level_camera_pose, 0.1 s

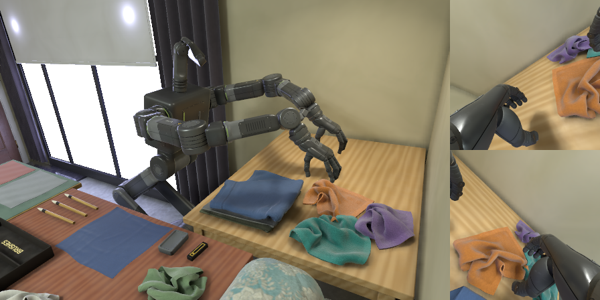R 284 507 914, 2 100 -2, 92 -3 -40, 64, tips 15 7 124, 21 86 125, 4 86 125, -13 87 122, -28 89 109. L 375 509 1117, 2 100 -2, -92 3 40, 64, tips 15 -7 125, 21 -86 126, 4 -86 125, -13 -87 122, -27 -89 109. Base. Camera 1413, -3 40 92, 100 7 0
R571627478502600498592497460064t500500500i500500500m500500500r500500500l500500500 L594627529502600498408503540064t500500500i500500500m500500500r500500500l500500500 B500500500

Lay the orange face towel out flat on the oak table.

R568626477504600499592496460064l500499500 L591626528504600498409504540065l500501500 B507499498
